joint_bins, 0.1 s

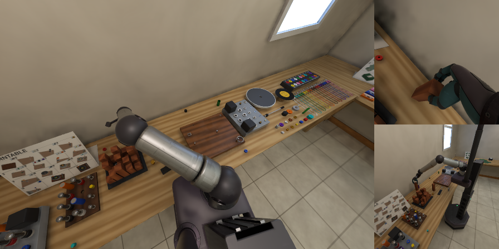R joints -52 70 -27 60 44 20 -17, 623 447 185, 0 0 -100, 86 51 0, 35, tips 16 18 125, 24 68 125, 6 68 125, -10 41 57, -21 40 52. Torso joints 850. Base. Camera 14 140 925, 56 -13 -82, -23 -97 0

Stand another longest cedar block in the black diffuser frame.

120 121 119 131 125 135 138 52 128 128 128 128 128 128 128 128 128 128 128 128 128 128 128 128 128 128 128
